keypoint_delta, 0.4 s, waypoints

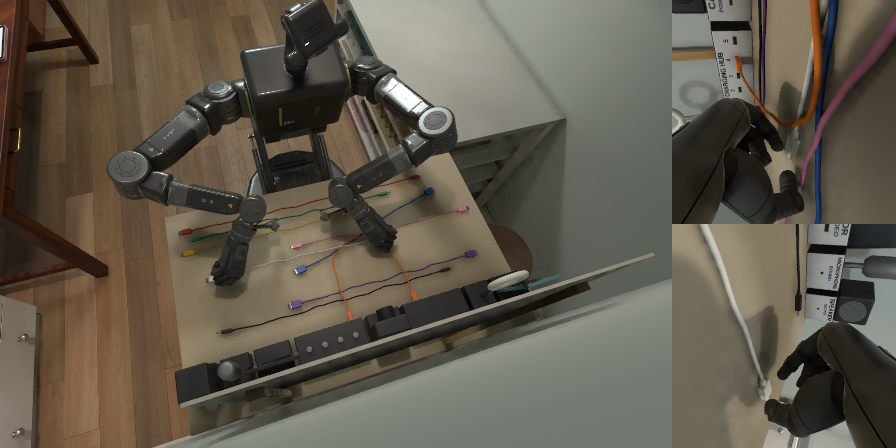R -274 972 296, -74 63 -23, 29 0 -96, 13, tips 15 27 124, 16 66 125, 6 44 74, -10 41 66, -21 39 60. L 219 991 436, 72 67 20, -26 0 97, 12, tips 17 -28 106, 17 -66 108, 6 -44 74, -10 -40 66, -22 -39 60. Base. Camera 997, 5 90 43, 100 -6 0

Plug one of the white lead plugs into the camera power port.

R499511500499500504502500495t500499500i500501500m500500500r500500500l501500499 L476501493500501505502501497t500500500i500500500m500500499r500500500l501500500 B500500500
